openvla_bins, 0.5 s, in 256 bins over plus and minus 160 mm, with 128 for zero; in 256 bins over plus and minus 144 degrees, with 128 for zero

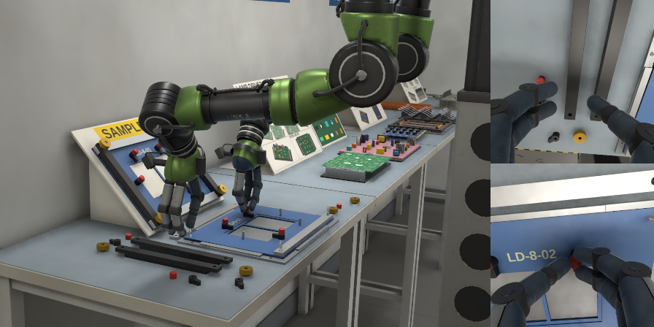R 1 95 1546, -2 98 22, 45 -19 88, 3, tips 0 -10 146, 12 10 146, -12 10 147. L -116 114 1241, -3 97 22, 43 -19 88, 31, tips 0 24 145, 12 -23 146, -12 -23 146. Base. Camera 468, 3 -98 -22

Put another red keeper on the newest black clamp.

128 119 127 128 128 128 35 128 121 128 128 134 128 128 135 128 128 128 128 128 128 128 63 128 128 128 128 128 128 128 128 128 128 128 128
